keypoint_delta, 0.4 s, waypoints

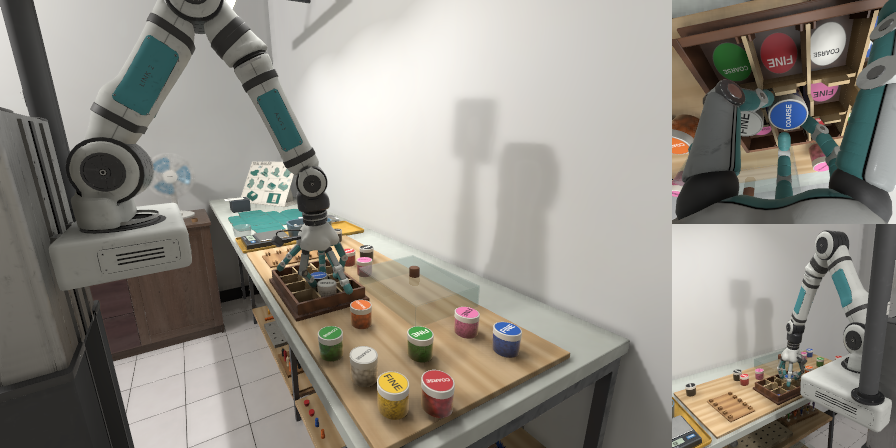R -50 338 767, 4 99 9, 61 -10 79, 51, tips 0 -33 145, 113 -37 129, 18 25 149, -22 30 147, -112 -37 130. Base. Camera 1264, -1 25 97, 100 4 0

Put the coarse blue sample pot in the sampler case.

R503477499495500495503499506t500496500i500500500m502502499r499502500l501500501
